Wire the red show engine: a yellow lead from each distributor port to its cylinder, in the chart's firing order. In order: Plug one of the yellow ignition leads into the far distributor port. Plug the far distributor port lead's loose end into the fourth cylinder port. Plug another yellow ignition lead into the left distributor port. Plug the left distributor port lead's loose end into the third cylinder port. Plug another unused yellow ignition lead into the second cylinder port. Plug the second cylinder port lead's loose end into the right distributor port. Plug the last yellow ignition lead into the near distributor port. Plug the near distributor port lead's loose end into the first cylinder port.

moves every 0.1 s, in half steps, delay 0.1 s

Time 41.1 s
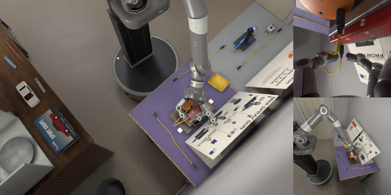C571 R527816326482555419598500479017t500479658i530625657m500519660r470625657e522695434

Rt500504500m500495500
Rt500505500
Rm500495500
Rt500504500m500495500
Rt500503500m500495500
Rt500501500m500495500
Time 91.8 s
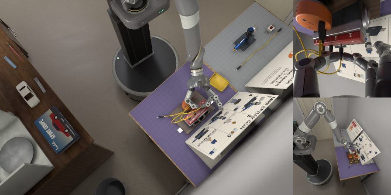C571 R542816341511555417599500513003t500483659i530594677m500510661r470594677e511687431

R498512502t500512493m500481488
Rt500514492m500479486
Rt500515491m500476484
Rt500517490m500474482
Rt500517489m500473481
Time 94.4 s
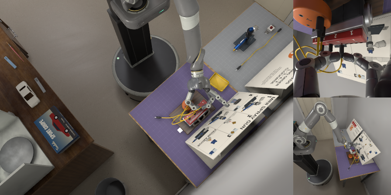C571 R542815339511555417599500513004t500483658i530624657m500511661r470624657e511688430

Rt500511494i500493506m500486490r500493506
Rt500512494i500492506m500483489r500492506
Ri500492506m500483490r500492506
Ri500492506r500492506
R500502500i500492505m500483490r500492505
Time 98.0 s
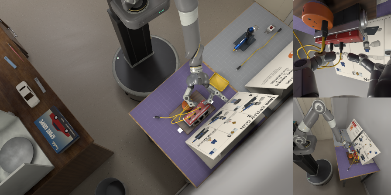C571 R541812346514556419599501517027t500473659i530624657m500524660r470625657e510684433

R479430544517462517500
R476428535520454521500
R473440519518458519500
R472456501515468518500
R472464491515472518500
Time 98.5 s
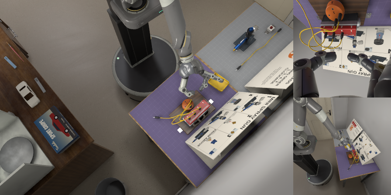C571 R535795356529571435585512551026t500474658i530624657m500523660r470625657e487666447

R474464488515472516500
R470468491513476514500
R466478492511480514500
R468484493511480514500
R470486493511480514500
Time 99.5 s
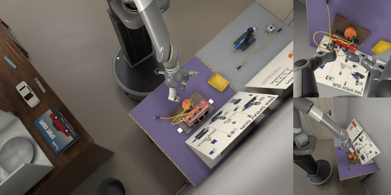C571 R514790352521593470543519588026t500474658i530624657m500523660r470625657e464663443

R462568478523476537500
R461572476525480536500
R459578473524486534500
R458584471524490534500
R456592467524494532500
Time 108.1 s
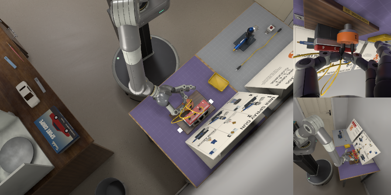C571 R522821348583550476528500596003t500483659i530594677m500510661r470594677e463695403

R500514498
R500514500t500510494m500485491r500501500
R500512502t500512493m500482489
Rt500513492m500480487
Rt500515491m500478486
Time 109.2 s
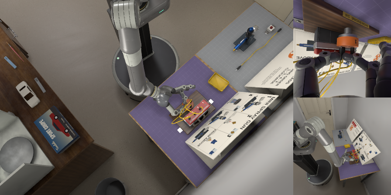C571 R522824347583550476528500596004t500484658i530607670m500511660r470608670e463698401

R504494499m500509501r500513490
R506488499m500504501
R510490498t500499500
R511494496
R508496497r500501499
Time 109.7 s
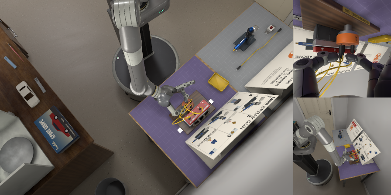C571 R524822347583550476528500596017t500479658i530625657m500519660r470624658e463697402

hold
R500500500
hold
Rt500504500m500495500
Rt500505500
Rm500495500
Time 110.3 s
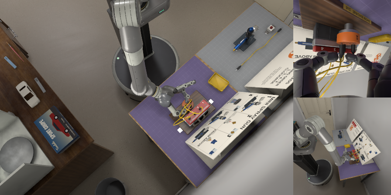C571 R525822347583550476528500596015t500479658i530625657m500518660r470625657e464697402

Rt500504500m500495500
Rt500503500m500495500
Rt500499500m500495500
Rt500499499m500499499
Rt500505497i500497503m500491495r500497503
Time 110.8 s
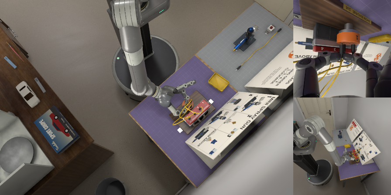C571 R525822347583550476528500596004t500484658i530625657m500511661r470625657e464697402

Rt500511494i500493506m500484490r500493506
Rt500515492i500493506m500479486r500493506
Ri500492506m500479486r500492506
Rt500514492i500492506r500492506
Ri500492506m500478485r500492506
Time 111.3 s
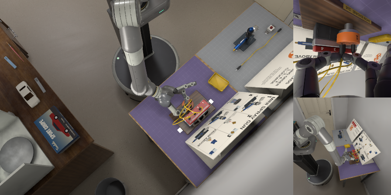C571 R525822347583550476528500596000t500486657i530617663m500508659r470617663e464697402

Rt500514492i500492505r500492505
R500502500i500492505m500477485r500492505
R500506500i500493504r500492505
R500510502t500514492i500493504r500492505
R500514502i500494503r500494503
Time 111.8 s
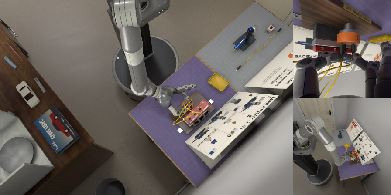C571 R525822347583550476528501596000t500486657i530605671m500509659r470605672e464697402

R500518502
R500522502i500496502
R500524502i500496502r500497501
hold
R498516502r500496501
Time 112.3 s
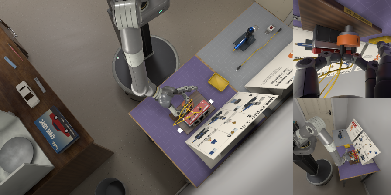C571 R525824346583550476527501596000t500486656i530598675m500509659r470598675e464698401

R498510502
R498504502
hold
R498504502
hold
hold
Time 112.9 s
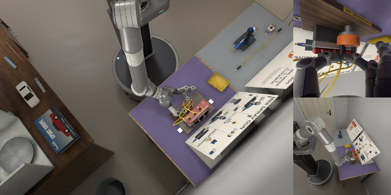C571 R525823347583550476528501596000t500486657i530596676m500509659r470594676e464698401

Rt500512493i500501499m500480487r500503499
Rt500503497i500513493m500493494r500513494
Rt500492501i500523486m500509500r500522488
Rt500488502i500521486m500515501r500521487
Rt500488502i500514489m500516502r500516489
R500500500i500509492m500509501r500511491
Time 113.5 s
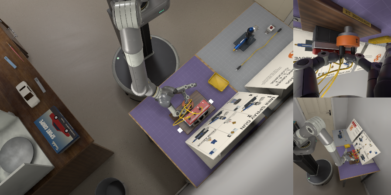C571 R525824347583550476528500596017t500478658i530617663m500519659r470616664e464698401

Rt500497500m500503500
Rm500499500
Rt500501500m500499500
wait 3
R492494501
R477484506
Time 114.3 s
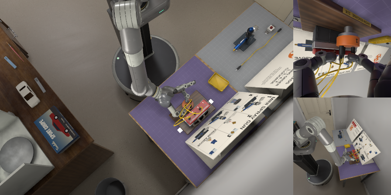C571 R525824347583550476528500596026t500474658i530624657m500523660r470625657e464698401

R462468513500496502500
R450452515499490504500
R448432517498478511500
R459412521497464519500
R484396525494454525500
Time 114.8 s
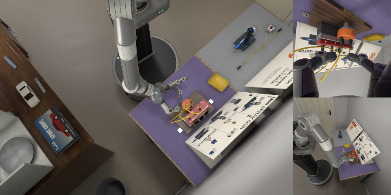C571 R515815350583552480523502597025t500474658i530624657m500523660r470625657e460689408

R519392529491448528500
R546392531487446531500
R560396530484446533500
R569404535480446534500
R583418542478448534500
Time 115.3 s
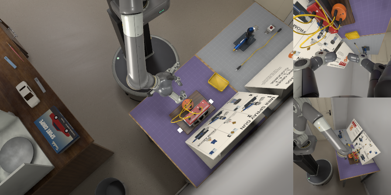C571 R519784359567574511471512595025t500474658i530624657m500523660r470625657e470672428

R594440549475454533500
R602462551473460533500
R605480555473466531500
R605492555471470531500
R603504555471476531500
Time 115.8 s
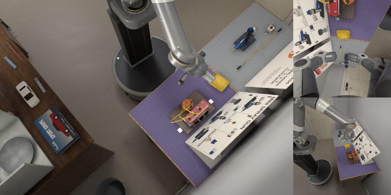C571 R543771372535593512431517571025t500474658i530624657m500523660r470625657e481665446

R601518555471484530500
R586530548474490525500
R559534534479494520500
R541534523485498517500
R534534520486500515500e550516518
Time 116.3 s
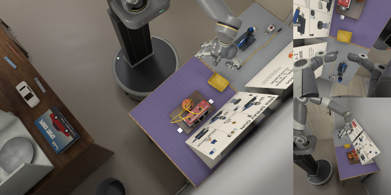C571 R566776385510599492418513555025t500474658i530624657m500523660r470625657e496667454

R536540522486500515500e565522533
R537548524487502517500e579532543
R537554524485504519500e583540546
R534556520485506519500e583548544
R539568524485508521500e590564541
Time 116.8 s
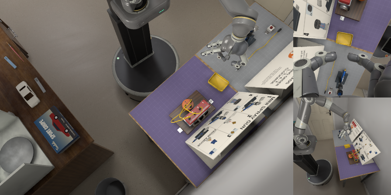C571 R576788391494598479417507555025t500474658i530624657m500523660r470625657e514674463

R546582529484512525500
R552588531484516527500
R550588532488516524500e585608511
R548586528490516522500e573614499
R545580527493516519500
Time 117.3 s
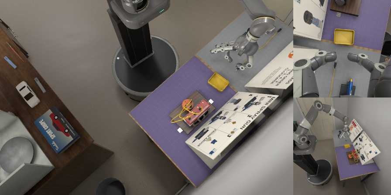C571 R588810399469590469424496565025t500474658i530624657m500523660r470625657e540699471

R548578530495514517500
R544574529496512513500
R539568526497508507500e533610502
R534556520500502502500e522590510
R528542519e512562510
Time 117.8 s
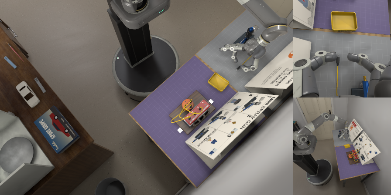C571 R600831406452582470435489575025t500474658i530624657m500523660r470625657e554732469

R516524511e507536507
hold
hold
R500498498
hold
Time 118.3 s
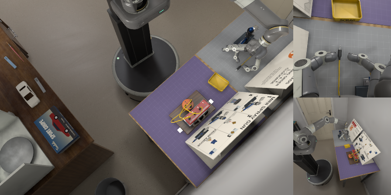C571 R604837409452582470434488574025t500474658i530624657m500523660r470625657e556742471

R500500500
R500502500
R500514500
R502526502
R502528502
R500524500
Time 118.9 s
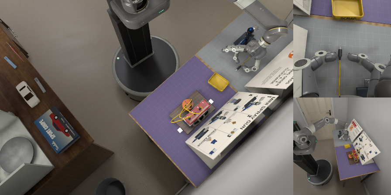C571 R604840410452583470434488574025t500474658i530624657m500523660r470625657e556744470

R500518500
R500516500
R500514502r500496504
R500512502496500499500r500494505
Rr500493506
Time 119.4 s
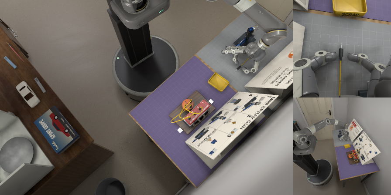C571 R604843409452583472434486574025t500474658i530624657m500523660r470630652e556747468

Rr500492507
Rt500504500m500496500r500495505
Rt500505500m500495500r500497503
Rm500495500r500497503
Rt500504500m500495500
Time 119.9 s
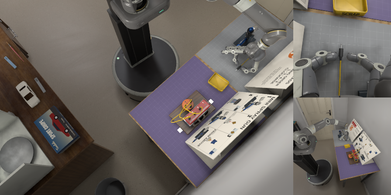C571 R604844409452583472433486573020t500477658i530624657m500520660r470628653e556747468

Rt500503500m500495500
Rt500503500m500495500
Rt500504500m500495500
Rt500504500m500495500
Rt500504499m500495500
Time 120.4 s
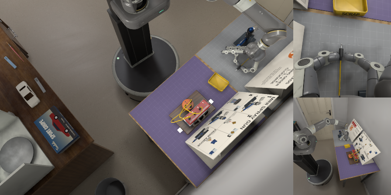C571 R604844409452583472433486573008t500482658i530624657m500513660r470628653e556747468

Rt500505499m500495500
Rt500502498i500499501m500495497
Rt500508494i500497503m500486490r500494506
Rt500513491i500494505m500478484r500492507
Rt500516490i500492506m500476483r500493507
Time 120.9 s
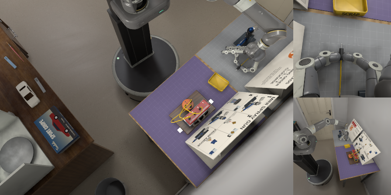C571 R604844409452583472433486573004t500483659i530624658m500511660r470629653e556747469

Rt500517489i500492506m500475483
R502504500i500492506r500493506
R500500500i500492505
R500492500i500492505
R502482500t500518488i500492505r500493506
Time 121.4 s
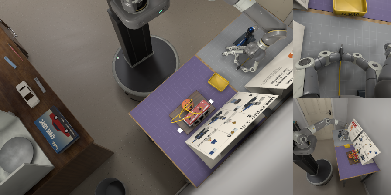C571 R604843410452583472433486573003t500483659i530612667m500510660r470626656e556746469

R502472500i500493504r500492506
R500468500t500516489i500493504m500477485r500492506
R500480500t500513492i500492504m500482489r500492506
R500492500t500509494i500492504m500487493r500492505
Ri500494503m500488493r500492505
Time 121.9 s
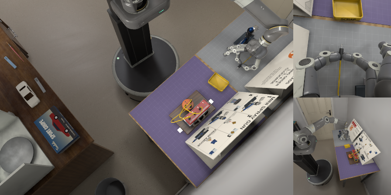C571 R604837410453583470433489574003t500483659i530600673m500510660r470614665e556742471

Ri500495502r500492505
Ri500498501r500493504
Rr500493504
Rr500493504
R498500498
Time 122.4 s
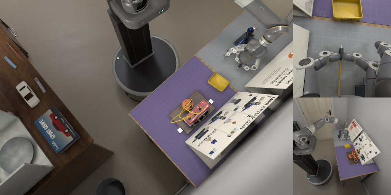C571 R604837410452583470434488574003t500483659i530594676m500510661r470603672e556742471

Rr500494503
R498500500
hold
hold
R495482493
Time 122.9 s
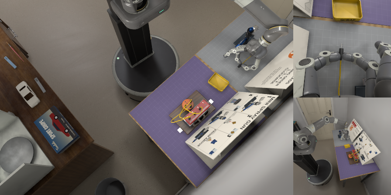C571 R604837410452583470434488574003t500483659i530594676m500510661r470595676e556742471

R489462484
R482442477
R476426470
R469410465e487438508
R459402461i500501500
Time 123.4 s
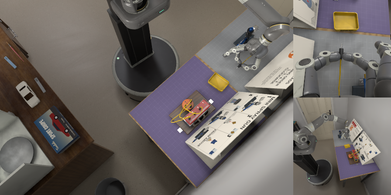C571 R600825404453583470434489574003t500483659i530594676m500510661r470595676e554732472

R439408462t500510494m500486492
R417424468t500511493m500484490e473420529
R399448479t500513492m500482488e474432549
R386468487t500514490m500479486e476448561
R381482490t500516489m500477484e475456557
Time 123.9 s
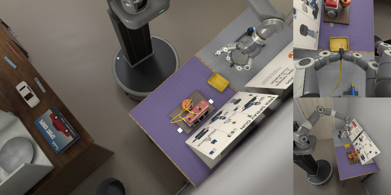C571 R581803395453583470433489574003t500483659i530595676m500510661r470595676e547710480

R379488493t500517488m500475482e479468554
R377488493e480472548
R377488495500502500500e481478544
R379488493501506492500e472464527
R377488493503510481500e456442504
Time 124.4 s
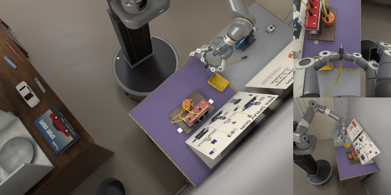C571 R547799393453583471434489574003t500483659i530595676m500510661r470595676e541700494

R375488492506518466500e450434491
R373488492508528454500e450438478
R375488492509534448500e448440460
R379488491511536445500t500516490i500499500m500477485r500499501e445442439
R385488492511536445500m500478486e423432418
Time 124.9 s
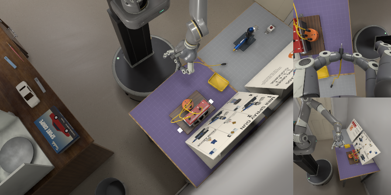C571 R513797391481597483450505586003t500483659i530595676m500510661r470595676e527683489

R391490493509536450500t500512492i500497501m500483490r500497502e411434410
R406492494507534458500t500510494m500487492r500497501e435460418
R423494491506530466500t500509494i500499501m500488493r500499500e463486427
R437494489505526471500i500501500e475500425
R443494477503526473500e480506422
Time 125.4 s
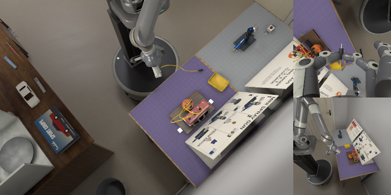C571 R486794389522597490485513598003t500483659i530592677m500510661r470592677e509670467

R448496469504526475500e482514418
R453498464504524475500t500510493i500501499m500485491r500502499e481520416
R466498447501528473500t500512492m500483489e482528410
R478498431501534471500t500514491m500480487e486536409
R505506426501536469500t500516490m500478485e483532428
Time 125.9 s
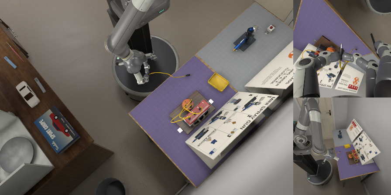C571 R474793378543589485514510598003t500484659i530594676m500510661r470594676e504675443

R536518429496538468500t500517488m500475482e480518455
R564526450493540471500e489504484
R585534477491540473500e513504504
R599540495490538475500e533510515
R602544504488536478500e538512520
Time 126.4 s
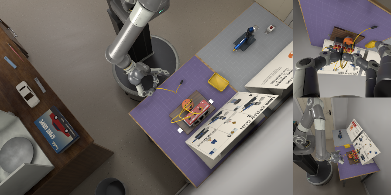C571 R486798362558573464550503586003t500484659i530594676m500510661r470594676e502679433

R598544505486532480500e542518517
R596544501485526484500e548528510
R590544494486522488500e547532502
R578544484488516492500e539536493
R563540477493510493500e537540491
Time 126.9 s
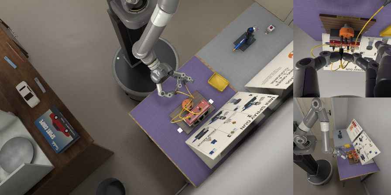C571 R512809360555557440573501568003t500484659i530594676m500510661r470594676e514686435

R546530474497506496500e529534493
R531520480
R515510491
Rm500476483
R500500502t500514491i500498501m500480487r500498501
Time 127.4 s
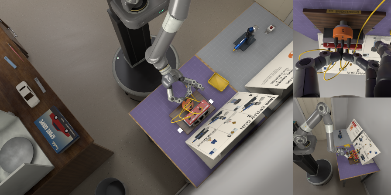C571 R523816354553554435577501564003t500484659i530594676m500510661r470594676e520693433

Rt500510493i500496502m500486491r500496502
Rt500509494i500498501m500488492r500497501
Rr500500501
R500510500500500498500i500502499r500502499
R500522502
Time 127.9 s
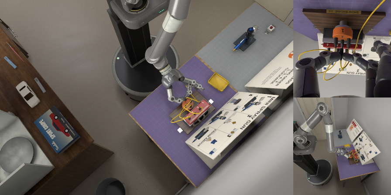C571 R523817355554554435577501564003t500484659i530592677m500510661r470592677e520693433

R500524502500500498500
R500518500
R500514500
R500514500
R500514500
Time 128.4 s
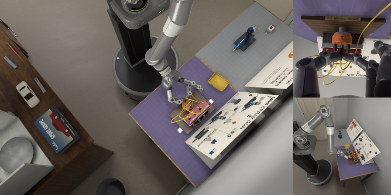C571 R523822355554553435577500564003t500484659i530593676m500510661r470593676e521698429

R500514502i500501500m500487492r500501500
R500514502t500511493m500484491
Rt500512492m500482489
Rt500514491m500479487
Rt500515490m500477485
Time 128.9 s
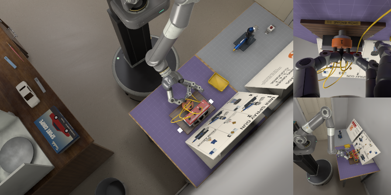C571 R523824355554553435577500564004t500484659i530594676m500511660r470595676e522700428

Rm500478486
R500504500t500507496m500489494
R500502500t500499500m500500501
Rt500498500m500502500
Rt500496500m500503500
R502496498t500495500m500505500
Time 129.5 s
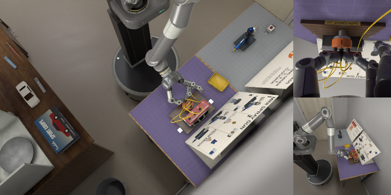C571 R523824355554553435577500564004t500483659i530594676m500511661r470595676e522700428

R504488497i500514493m500507500r500514493
R507488493t500498499i500520489r500517491
R508490488i500519488r500520487
R506494491t500500499i500515489r500515490
R504498497i500511491r500513490
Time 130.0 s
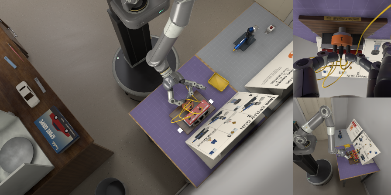C571 R524822353554553435577500564016t500479658i530612667m500518661r470611668e522699429

Ri500508494
Ri500505496r500504496
Rt500502500m500498499r500502498
Rt500505500m500494499
hold
